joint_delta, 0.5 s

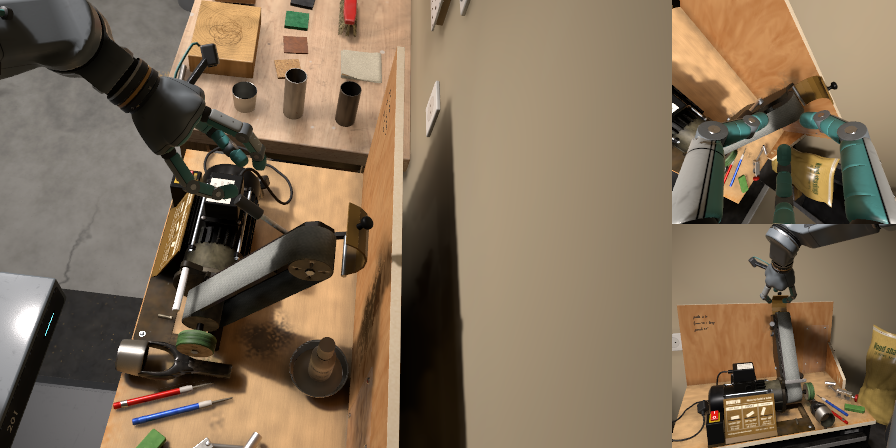R joints -38 -1 101 -59 59 107, 519 196 417, 75 -8 -66, 25 -89 39, 42, tips 0 -29 147, 25 15 147, -25 15 146. Torso joints 557. Camera 604 -270 1015, 6 55 -83, 99 8 12

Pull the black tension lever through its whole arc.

R403490648345490773499t500500500i499500500m499501500
